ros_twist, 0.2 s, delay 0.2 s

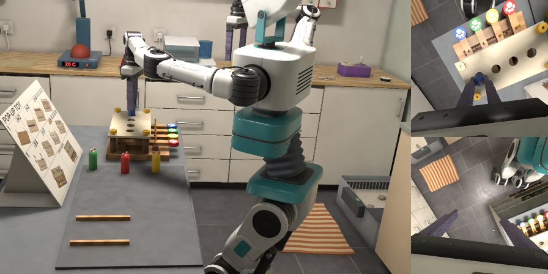R 346 -372 312, 0 0 -100, 0 100 0, 128. L 589 35 132, 0 0 -100, -28 96 0, 27. Base. Camera -463 1535 693, 41 -84 -35, -89 -46 7

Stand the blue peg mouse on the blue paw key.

right_twist: {linear: {x: 0.000, y: 0.000, z: 0.000}, angular: {x: 0.00, y: 0.00, z: 0.00}}
right_gripper: {position: 0.128}
left_twist: {linear: {x: 0.000, y: 0.000, z: -0.023}, angular: {x: 0.00, y: 0.00, z: 0.00}}
left_gripper: {position: 0.000}
cmd_vel: {linear: {x: 0.000, y: 0.000}, angular: {z: 0.00}}
